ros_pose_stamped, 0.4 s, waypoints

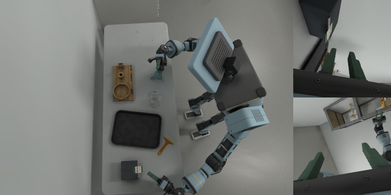R 424 -208 306, 39 88 26, -7 31 -95, 86. L 640 380 129, 65 -75 -9, 13 -1 99, 28. Base. Camera 649 393 1562, -8 -34 -94, -97 25 -1
right_pose: {position: {x: 0.4245, y: -0.2083, z: 0.3055}, orientation: {x: -0.580, y: 0.180, z: -0.091, w: 0.789}}
right_gripper: {position: 0.0861}
left_pose: {position: {x: 0.6397, y: 0.3802, z: 0.1290}, orientation: {x: 0.680, y: 0.291, z: 0.206, w: 0.641}}
left_gripper: {position: 0.0278}
base: {forward: 0.0000, left: 0.0000, turn_left: 0.000}

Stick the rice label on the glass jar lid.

right_pose: {position: {x: 0.4246, y: -0.2082, z: 0.3054}, orientation: {x: -0.580, y: 0.180, z: -0.091, w: 0.789}}
left_pose: {position: {x: 0.6695, y: 0.3544, z: 0.0745}, orientation: {x: 0.679, y: 0.293, z: 0.209, w: 0.640}}
